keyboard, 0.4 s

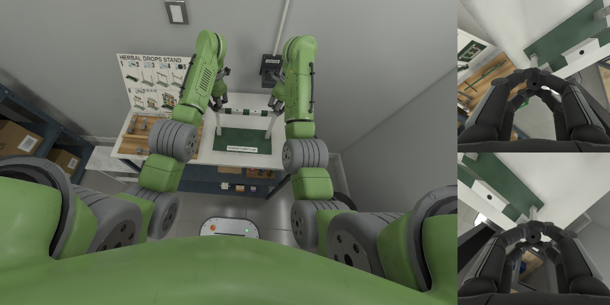R 208 563 483, 1 100 0, 78 -1 62, 0, tips 19 -2 145, 18 4 145, -18 5 145, -18 -6 146. L -53 565 506, 0 100 0, 78 0 -63, 0, tips 20 2 145, 18 -4 146, -18 -1 145, -18 5 147. Base. Head 4 63. Camera 794, 0 90 44, 100 0 0

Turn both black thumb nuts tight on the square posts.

R> a1 L> r1
